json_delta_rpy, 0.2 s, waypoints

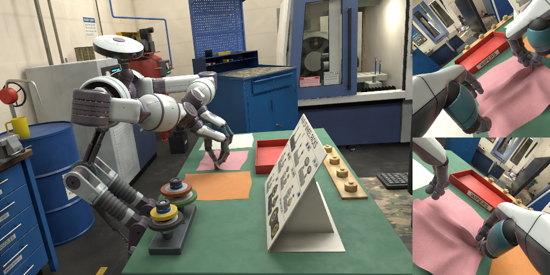R 582 -295 39, 0 0 -100, 100 1 0, 0, tips 18 50 152, 30 66 154, 6 68 154. L 582 -109 54, 1 0 -100, -97 23 -1, 63, tips 21 -17 153, 30 -99 155, 6 -99 155. Base. Camera 668 -1687 546, -9 96 -28, 99 6 -11

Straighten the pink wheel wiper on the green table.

{"right": {"position": {"x": 0.0, "y": 0.0, "z": -3.7}, "thumb": {"thumb_x": 4.2, "thumb_y": 12.3, "thumb_z": -4.2}, "index": {"index_x": -0.6, "index_y": -8.5, "index_z": -3.1}, "middle": {"middle_x": -0.1, "middle_y": -5.4, "middle_z": -3.0}}, "left": {"position": {"x": 0.0, "y": 0.0, "z": -3.5}, "rotation": {"roll": 0.1, "pitch": 0.1, "yaw": -0.5}, "thumb": {"thumb_x": -0.2, "thumb_y": 0.2, "thumb_z": 0.7}, "index": {"index_x": 0.0, "index_y": -0.3, "index_z": 0.0}, "middle": {"middle_x": 0.0, "middle_y": 0.2, "middle_z": 0.0}}, "base": {"forward": 0.4, "left": -0.5, "turn_left": 0.0}}
